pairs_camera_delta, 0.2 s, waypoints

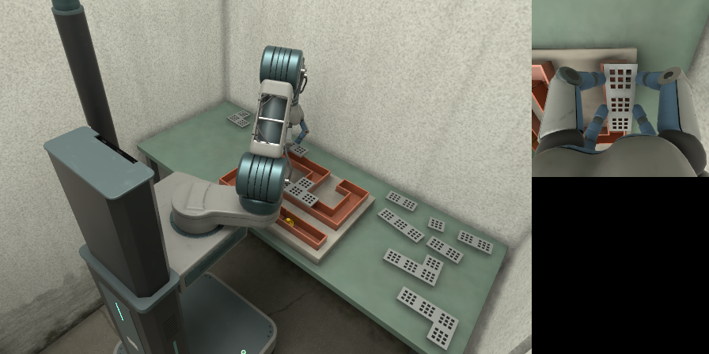R 70 -132 1312, -5 75 66, 100 0 8, 68, tips 0 -43 157, 44 0 157, 0 44 157, -44 0 157. Base. Camera 857, 6 -75 -66

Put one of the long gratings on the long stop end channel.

position x=-1 y=+15 z=-4 rotation rx=-0.4 ry=-0.1 rz=+0.0 grip=-15 thumb thumb_x=+0 thumb_y=+8 thumb_z=-2 index index_x=-13 index_y=-1 index_z=-3 middle middle_x=+0 middle_y=-12 middle_z=-3 ring ring_x=+12 ring_y=-1 ring_z=-3 | base forward=+0 left=+0 turn_left=+0.0
